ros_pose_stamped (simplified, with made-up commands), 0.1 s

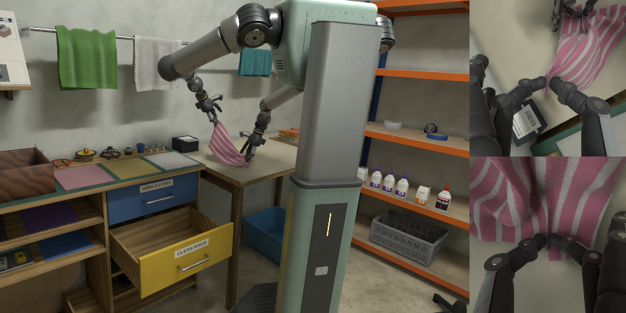R 589 69 780, 1 32 -95, 100 -2 0, 0, tips 0 -10 143, 23 84 143, 0 7 144, -23 87 141. L 623 250 985, 32 -51 -80, -86 19 -47, 1, tips 0 11 144, 23 -78 145, 0 -8 145, -23 -78 145. Base. Camera -994 540 1286, 93 -23 -29, -23 -97 6
right_pose: {position: {x: 0.5891, y: 0.0686, z: 0.7801}, orientation: {x: -0.705, y: -0.691, z: -0.115, w: 0.111}}
right_gripper: {position: 0.0001}
right_thumb: {thumb_x: 0.0000, thumb_y: -0.0105, thumb_z: 0.1432}
right_index: {index_x: 0.0230, index_y: 0.0842, index_z: 0.1430}
right_middle: {middle_x: 0.0000, middle_y: 0.0073, middle_z: 0.1444}
right_ring: {ring_x: -0.0230, ring_y: 0.0875, ring_z: 0.1411}
left_pose: {position: {x: 0.6232, y: 0.2505, z: 0.9846}, orientation: {x: 0.550, y: -0.772, z: 0.317, w: 0.020}}
left_gripper: {position: 0.0013}
left_thumb: {thumb_x: 0.0000, thumb_y: 0.0109, thumb_z: 0.1438}
left_index: {index_x: 0.0230, index_y: -0.0776, index_z: 0.1453}
left_middle: {middle_x: 0.0000, middle_y: -0.0081, middle_z: 0.1450}
left_ring: {ring_x: -0.0230, ring_y: -0.0782, ring_z: 0.1453}
base: {forward: 0.0000, left: 0.0000, turn_left: 0.000}

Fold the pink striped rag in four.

right_pose: {position: {x: 0.5826, y: 0.0686, z: 0.7854}, orientation: {x: -0.702, y: -0.694, z: -0.114, w: 0.112}}
right_gripper: {position: 0.0000}
right_thumb: {thumb_x: 0.0000, thumb_y: -0.0045, thumb_z: 0.1412}
right_index: {index_x: 0.0230, index_y: 0.0882, index_z: 0.1400}
right_middle: {middle_x: 0.0000, middle_y: -0.0007, middle_z: 0.1414}
right_ring: {ring_x: -0.0230, ring_y: 0.0890, ring_z: 0.1403}
left_pose: {position: {x: 0.6223, y: 0.2489, z: 0.9844}, orientation: {x: 0.550, y: -0.772, z: 0.317, w: 0.020}}
left_gripper: {position: 0.0000}
left_thumb: {thumb_x: 0.0000, thumb_y: 0.0062, thumb_z: 0.1419}
left_index: {index_x: 0.0230, index_y: -0.0782, index_z: 0.1449}
left_middle: {middle_x: 0.0000, middle_y: -0.0011, middle_z: 0.1420}
left_ring: {ring_x: -0.0230, ring_y: -0.0784, ring_z: 0.1453}
